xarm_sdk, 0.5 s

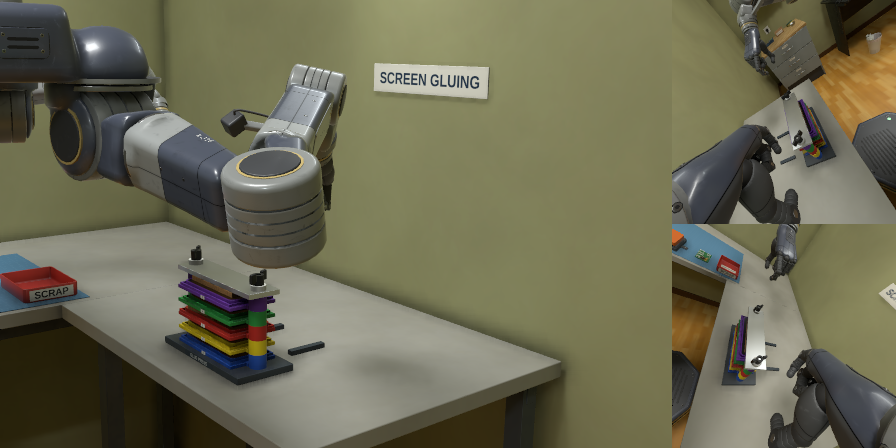R 363 -193 239, 0 0 -100, 50 86 0, 36, tips 15 12 112, 15 82 113, 6 44 74, -10 40 66, -21 39 60. L 363 186 239, 0 0 -100, -19 98 0, 35, tips 15 -12 111, 15 -81 113, 6 -44 74, -10 -40 66, -21 -39 60. Base. Camera -307 -1133 500, 61 77 -20, 79 -62 2
right.set_servo_cartesian([363.0, -192.6, 239.1, 179.8, -0.1, 149.8])
right.set_gripper_position(315)
right.move_thumb(14.6, 12.3, 111.7)
right.move_index(14.9, 82.1, 112.8)
right.move_middle(6.5, 43.8, 73.7)
right.move_ring(-9.8, 40.0, 65.8)
right.move_little(-21.4, 39.4, 59.6)
left.set_servo_cartesian([363.1, 186.3, 239.4, 179.9, 0.0, -168.8])
left.set_gripper_position(313)
left.move_thumb(15.1, -12.2, 111.5)
left.move_index(15.1, -81.4, 113.1)
left.move_middle(6.0, -43.6, 73.8)
left.move_ring(-10.1, -40.4, 66.0)
left.move_little(-21.0, -39.2, 59.8)
base.move(0.0, 0.0, 0.0)

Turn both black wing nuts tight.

finish()
